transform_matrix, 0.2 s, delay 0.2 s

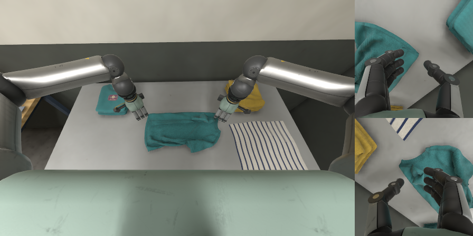R 492 -243 951, 13 0 -99, -86 49 -12, 43, tips 0 -31 145, 23 30 147, 0 30 146, -23 30 147. L 506 209 946, 14 1 -99, 84 52 12, 43, tips 0 31 145, 23 -30 147, 0 -30 147, -23 -30 147. Base. Head 0 60. Camera 122 0 1544, 49 0 -87, 0 -100 0
right matrix: -0.488 -0.863 0.132 0.492 -0.871 0.491 -0.004 -0.243 -0.062 -0.117 -0.991 0.951; gripper: 0.043; thumb: 0.000 -0.031 0.145; index: 0.023 0.030 0.147; middle: 0.000 0.030 0.146; ring: -0.023 0.030 0.147
left matrix: -0.518 0.844 0.136 0.506 0.853 0.522 0.007 0.209 -0.065 0.120 -0.991 0.946; gripper: 0.043; thumb: 0.000 0.031 0.145; index: 0.023 -0.030 0.147; middle: 0.000 -0.030 0.147; ring: -0.023 -0.030 0.147
base: 0.000 0.000 0.000
head: 0.001 1.050

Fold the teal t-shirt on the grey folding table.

right matrix: -0.486 -0.864 0.133 0.494 -0.872 0.490 -0.004 -0.243 -0.062 -0.118 -0.991 0.951; ring: -0.023 0.030 0.146
left matrix: -0.517 0.845 0.137 0.508 0.854 0.521 0.007 0.209 -0.065 0.120 -0.991 0.946; gripper: 0.044; thumb: 0.000 0.032 0.145
base: -0.016 0.000 0.006
head: 0.002 1.047
